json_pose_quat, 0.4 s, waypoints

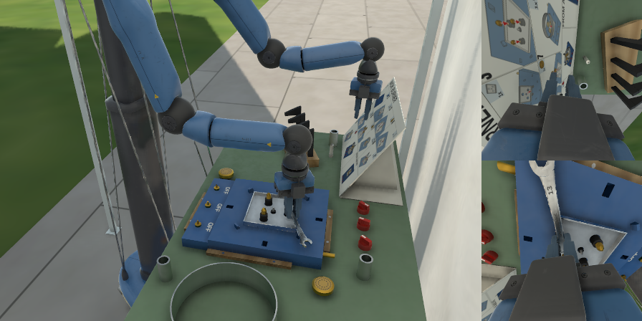R 507 -164 78, 0 0 -100, -83 -56 0, 12. L 601 305 184, 0 0 -100, -100 1 0, 21. Base. Camera 736 -1004 768, -35 78 -52, 91 40 -1
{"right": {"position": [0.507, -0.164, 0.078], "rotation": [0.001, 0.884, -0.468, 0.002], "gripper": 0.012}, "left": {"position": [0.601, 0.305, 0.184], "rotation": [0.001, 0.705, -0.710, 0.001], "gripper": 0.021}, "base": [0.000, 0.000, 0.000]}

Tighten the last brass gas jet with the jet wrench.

{"right": {"position": [0.496, -0.173, 0.113], "rotation": [0.001, 0.901, -0.434, 0.001], "gripper": 0.000}}
